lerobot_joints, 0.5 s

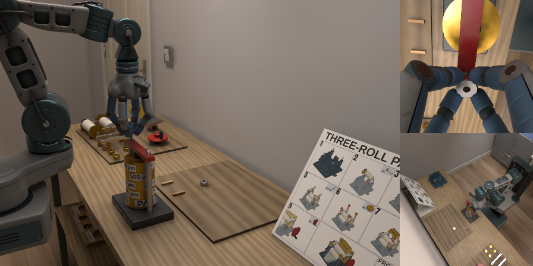R joints -30 41 -24 131 -1 74 -151, 410 46 229, 0 0 -100, -77 63 0, 19, tips 0 -18 158, 19 0 158, 0 20 158, -20 0 157. Torso joints 592. Base. Camera 77 -904 562, 48 82 -33, 87 -50 1
{"j1.pos": -30.1, "j2.pos": 40.7, "j3.pos": -24.3, "j4.pos": 130.8, "j5.pos": -0.7, "j6.pos": 73.6, "j7.pos": -150.7, "grip.pos": 12, "thumb_x.pos": 0.0, "thumb_y.pos": -18.1, "thumb_z.pos": 157.8, "index_x.pos": 18.8, "index_y.pos": 0.0, "index_z.pos": 157.6, "middle_x.pos": 0.0, "middle_y.pos": 20.3, "middle_z.pos": 157.9, "ring_x.pos": -19.9, "ring_y.pos": 0.0, "ring_z.pos": 156.9, "t1.pos": 591.9, "forward.pos": 0.0, "left.pos": 0.0, "turn_left.pos": 0.0}

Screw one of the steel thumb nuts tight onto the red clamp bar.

{"j1.pos": -30.1, "j2.pos": 40.6, "j3.pos": -23.9, "j4.pos": 131.6, "j5.pos": -0.6, "j6.pos": 72.4, "j7.pos": -150.7, "grip.pos": 3, "thumb_x.pos": 0.0, "thumb_y.pos": -3.0, "thumb_z.pos": 150.7, "index_x.pos": -3.5, "index_y.pos": 2.0, "index_z.pos": 144.8, "middle_x.pos": 1.0, "middle_y.pos": -5.3, "middle_z.pos": 143.4, "ring_x.pos": 0.5, "ring_y.pos": 2.0, "ring_z.pos": 145.3, "t1.pos": 591.8, "forward.pos": 0.0, "left.pos": 0.0, "turn_left.pos": 0.0}
